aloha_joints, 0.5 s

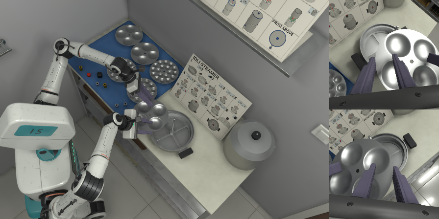R joints 147 2 -120 96 -72 56 109, 511 47 1088, 63 9 -77, -28 -90 -33, 39. L joints 132 54 -113 101 -67 59 34, 553 188 1087, 48 -41 -78, -25 -91 32, 39. Torso joints 290. Base. Camera 349 -517 2394, 18 43 -88, 96 -26 6
[2.305, 0.951, -1.973, 1.760, -1.170, 1.023, 0.598, 0.30, 2.574, 0.043, -2.089, 1.684, -1.256, 0.970, 1.905, 0.31, 0.290, 0.000, 0.000, 0.000]

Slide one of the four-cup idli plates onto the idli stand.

[2.182, 0.801, -1.923, 1.525, -1.106, 1.000, 0.466, 0.29, 2.468, 0.039, -2.126, 1.527, -1.276, 0.958, 1.788, 0.30, 0.290, 0.000, 0.000, 0.000]
